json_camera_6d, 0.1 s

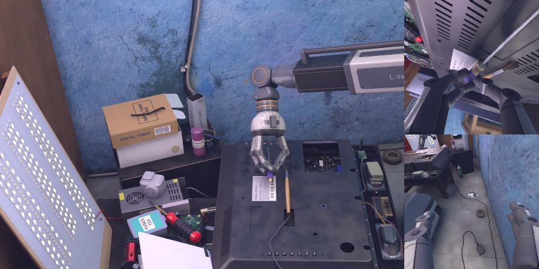R 855 -212 1867, -81 51 30, -1 -53 85, 126, tips 0 -75 146, 12 74 147, -12 74 147. L 181 87 1567, 4 99 -15, 96 0 28, 1, tips 0 11 145, 12 -13 147, -12 -1 143. Camera 1126, -8 -81 -58
{"right": {"position": [0.855, -0.212, 1.867], "rotation": [-0.590, -0.684, -0.429, -0.009, -0.526, 0.850], "gripper": 0.126, "thumb": [0.000, -0.075, 0.146], "index": [0.012, 0.074, 0.147], "middle": [-0.012, 0.074, 0.147]}, "left": {"position": [0.181, 0.087, 1.567], "rotation": [-0.274, 0.159, 0.948, 0.961, 0.003, 0.277], "gripper": 0.001, "thumb": [0.000, 0.011, 0.145], "index": [0.012, -0.013, 0.147], "middle": [-0.012, -0.001, 0.143]}}

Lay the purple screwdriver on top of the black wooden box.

{"right": {"position": [0.855, -0.212, 1.867], "rotation": [-0.589, -0.684, -0.430, -0.009, -0.527, 0.850], "gripper": 0.126, "thumb": [0.000, -0.075, 0.146], "index": [0.012, 0.074, 0.147], "middle": [-0.012, 0.074, 0.147]}, "left": {"position": [0.181, 0.081, 1.563], "rotation": [-0.273, 0.161, 0.948, 0.961, 0.003, 0.277], "gripper": 0.000, "thumb": [0.000, 0.007, 0.143], "index": [0.012, -0.003, 0.143], "middle": [-0.012, -0.003, 0.144]}}
